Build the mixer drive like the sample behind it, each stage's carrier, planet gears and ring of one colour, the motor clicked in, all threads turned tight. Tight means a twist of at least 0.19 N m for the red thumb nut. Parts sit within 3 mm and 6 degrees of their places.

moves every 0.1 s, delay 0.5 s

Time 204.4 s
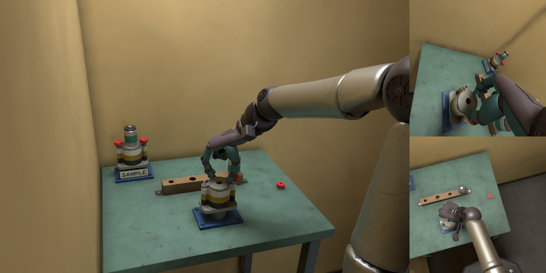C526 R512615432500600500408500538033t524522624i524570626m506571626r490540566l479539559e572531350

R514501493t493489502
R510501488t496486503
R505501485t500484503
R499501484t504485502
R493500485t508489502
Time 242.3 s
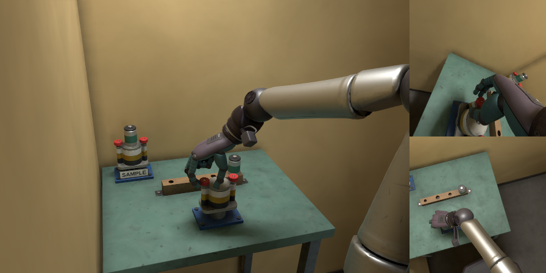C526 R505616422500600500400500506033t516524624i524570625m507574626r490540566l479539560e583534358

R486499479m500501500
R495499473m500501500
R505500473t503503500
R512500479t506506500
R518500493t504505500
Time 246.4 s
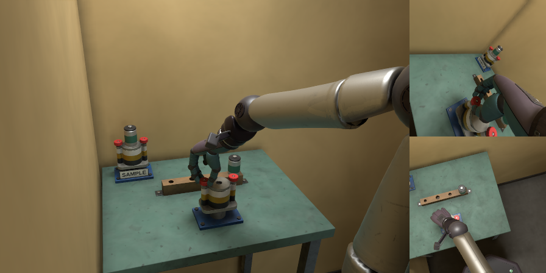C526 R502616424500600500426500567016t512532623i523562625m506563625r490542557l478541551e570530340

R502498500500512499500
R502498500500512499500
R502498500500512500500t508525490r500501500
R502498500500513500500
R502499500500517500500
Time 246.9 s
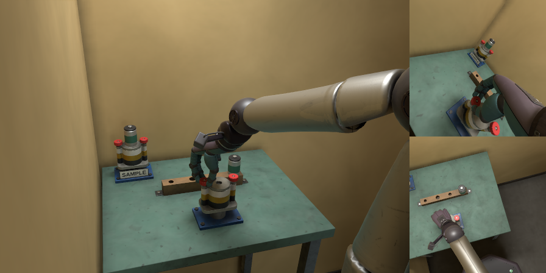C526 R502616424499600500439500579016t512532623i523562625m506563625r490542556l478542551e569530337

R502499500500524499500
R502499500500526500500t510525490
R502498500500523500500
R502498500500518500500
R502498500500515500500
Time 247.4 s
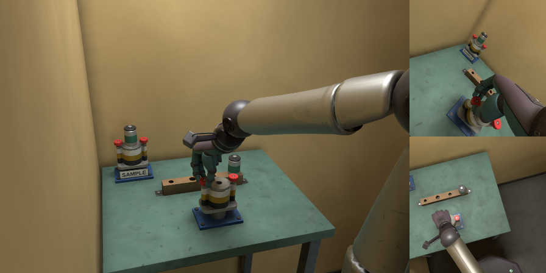C526 R502616424500600500454500589016t512532623i523562625m506564625r490543556l478542551e569530337

R502498500500514500500
R502499500500500500500
hold
R502499499t511525490m500486494
hold
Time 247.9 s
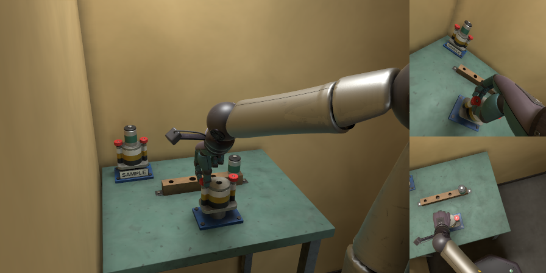C526 R502616424500600500482500598016t512532623i524562625m506564625r490543556l478542551e570530342

hold
Rt510523491i498489496m499488494
Rt504511497i499495499m499494498
Rt500499500i500501500m500501500
Rt500497500i500503500m500503500
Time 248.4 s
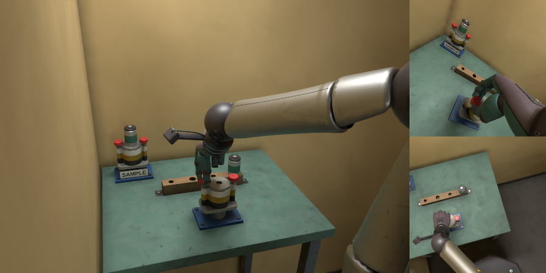C526 R502616424500600500482500598016t513532624i524562625m507564625r490543556l478542551e570530342

Rt501496500i500504500m500504500
Rt502493500i500506500m500505500r500499502l500499501
Ri499506500r500498506l501498505
Rt501496500i500503500m500502500r500499504l500499504
Rr500497504l500499503
Rr500498504l501498503
Rl501498503
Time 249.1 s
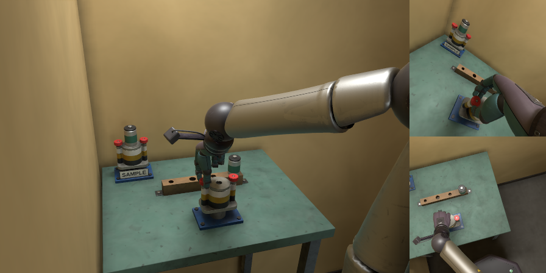C526 R502616424500600500482500598023t513528624i524566625m507567625r490543556l478542551e570530342

hold
Rr500500502l500500502
Rr500501501
Rr500501501
R501498500l500501501
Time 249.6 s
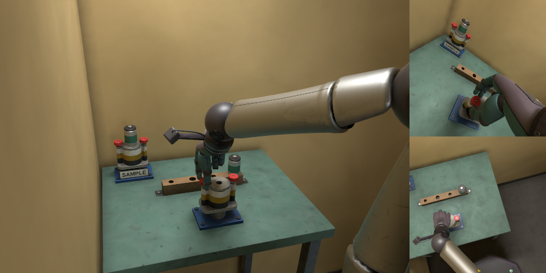C526 R502616424500600500482500598031t514523624i524570625m507570625r490539563l478539556e570530342

R501495500
R501491500
R501489500
R501489500
R501492500
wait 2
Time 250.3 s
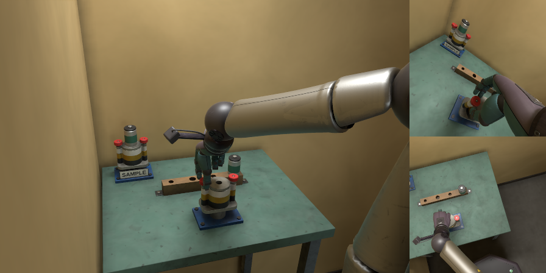C526 R502615424500600500482500598032t514523624i524570625m507570625r490540566l478539560e570530341

hold
hold
Rt501499501i500503501
Rt501490503i499513503m500507502r500499506l501500502
Rt500477502i498526502m499520502r499505532l502496516
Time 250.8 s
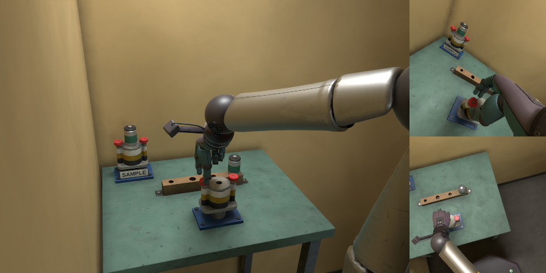C526 R502612424500600500482500598032t514523624i524570625m507570625r490540566l478539560e569530339

Rt500469499i497527499m498526502r496535554l499514542
Rt500474497i498523496m498525499r497564547l493548545
Rm498519498r499561524l492564527
Rr501532503l493550504
R501499499r501513498l499522495
Rt500504501i500498501m500499499r500500499l501500500
R504497504t500516501i500488501m500488499r500490499l501490504
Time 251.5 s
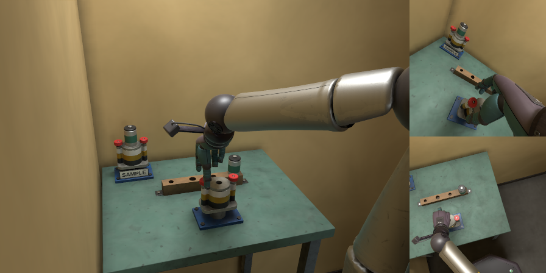C526 R502612424500600500482500598081t515498626i522597627m505592628r488555611l479540590e569530339

R508493512500499500500t500516501r500488500
R517492529t500513500i500488500m500488500r500488500l500491502
R527494548t500511500i500489500m500487501r500488500l500493501
R536498564500498500500t500512500i500488500m500488500r500488500l500495500
R540500572t500507500i500488500m500488500r500489500l500495500
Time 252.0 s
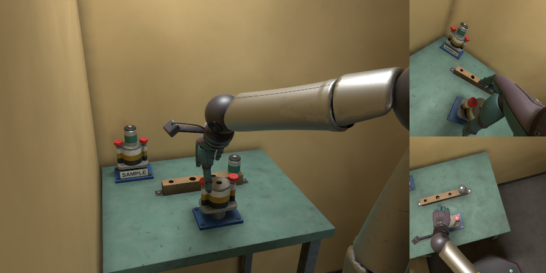C526 R502612424500600500482500598096t515490624i521604625m504605625r488603622l472597606e569530339

R542506573500498501500t500504500i500496500m500495500r500495500l500496500e528515559
R541513572501498501500t500503500i500496500m500495500r500497500l500497500e529519560
R535519560t500504500m500499500
R525521543501499500500t500499500i500499500m500499500
R515516523t500506499i500496499m500498499
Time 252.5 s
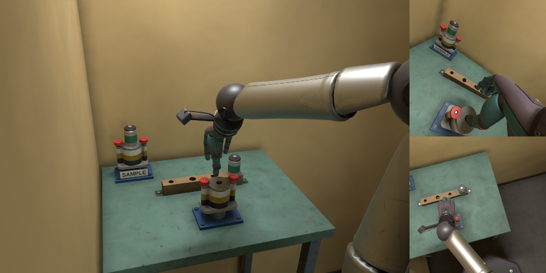C526 R511610441500600499481501598056t515512624i521583626m504584625r488582621l472584609e575532353

R506509509t500499500i500499500m500499500
Rt500501500m500499500
Rt500498500
Rt500499500
hold
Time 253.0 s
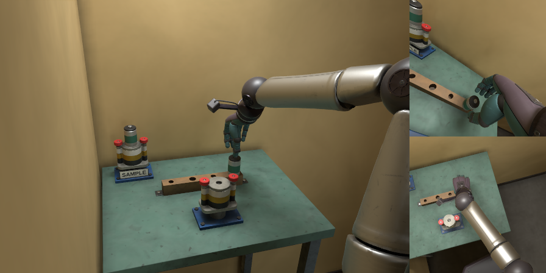C526 R524616467500600499478501598048t515516624i521578625m504579625r488578622l472580609e583539373

hold
R501507499
R501516499
R501523499
R500523499
R500516499
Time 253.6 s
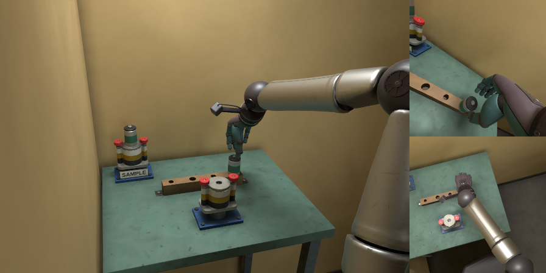C526 R525618469500600500478500598046t515516624i521577625m504578625r488578622l472580609e583539373

R500508499
hold
hold
R501500499
hold
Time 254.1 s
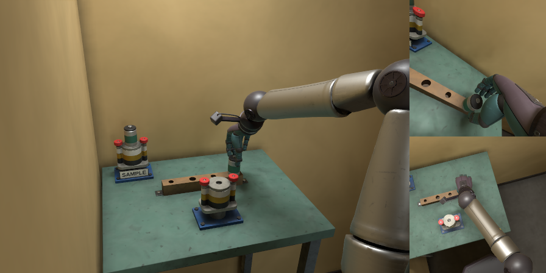C526 R525625469500600500478500598046t515516624i521577625m504578625r488578622l472580609e582540376

Rt500512500i500488500m500488500r500488500l500488500
hold
Rt500511500i500489500m500489500r500489500l500489500
Rt501505499i499498499m500501499r500499500l500499500
Rt502519494i499492497m500499498
Rt503531488i499485494m500495496
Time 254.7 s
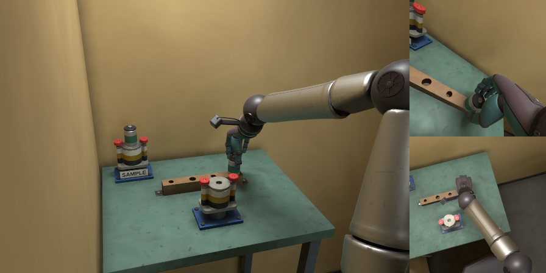C526 R525626468500600500478500598042t515518624i521575626m504576625r488576622l472578609e582540376

R501494499i499483495m500492497
R501485500t503530489i499478494m501487497r500496500l500496500
R500468499i499477493m501486496
R500449498e504494485
R496435487e501490474
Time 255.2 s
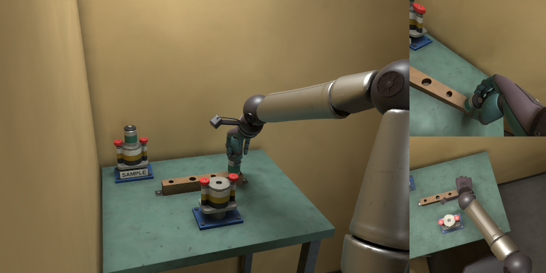C526 R525626468500600500478500598030t515526624i521572625m504572625r488568622l472570609e582540376

R490431470e495485460
R483441449
R476460432
R473481422
R472496420e441492407
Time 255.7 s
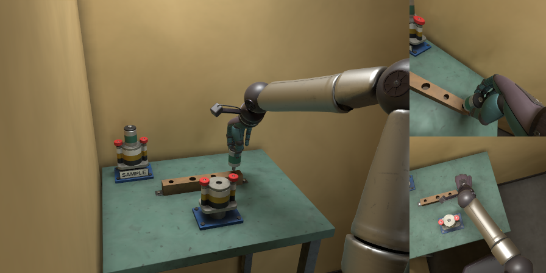C526 R525613468500600500479500598029t515527624i521571625m504572625r488564622l472566609e583538371

R476506430
R483512448
R491512468
R497508485
hold
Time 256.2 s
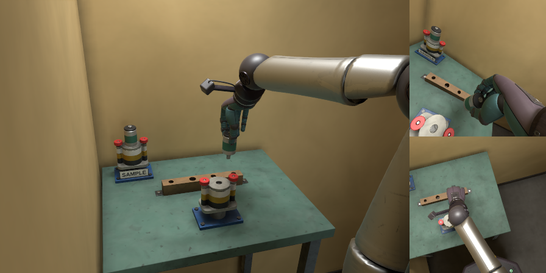C526 R516597441500600500478500598029t515527624i521571625m504571625r488564622l472566609e570530340

R501500498
hold
hold
hold
Rt502530489i500478494
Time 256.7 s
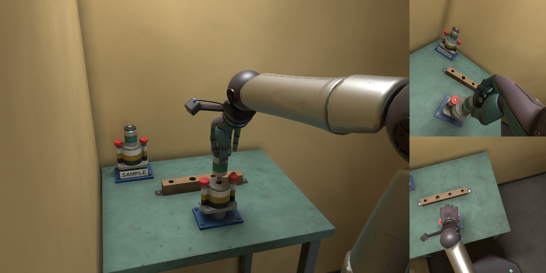C526 R512601427500600500478500598029t515527624i521571625m504571625r488564622l472566609e561532323

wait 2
R501500499
R500502499
R500504498
R501505499
R501505499
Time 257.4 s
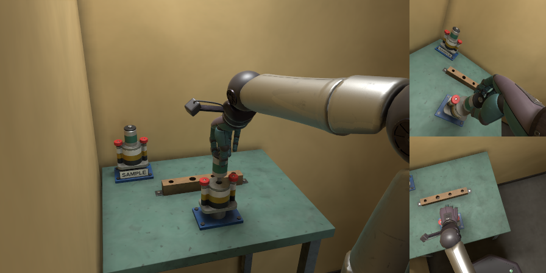C526 R512601427500600500478500598029t514527624i523570626m504571625r488564622l472566609e561532323

R501505499
R501505500t505531488
R501505500
R501505500
R501505500
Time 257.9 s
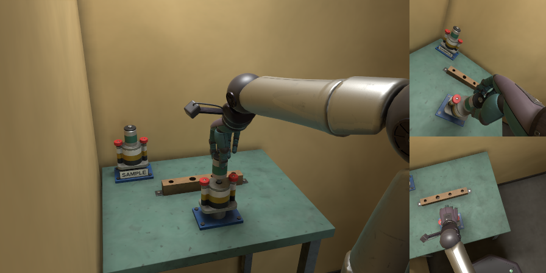C526 R511603426500600500478500598029t514526624i523570626m504571625r488564622l472566609e561532323

R501505500
R501505500
R501499500
hold
hold
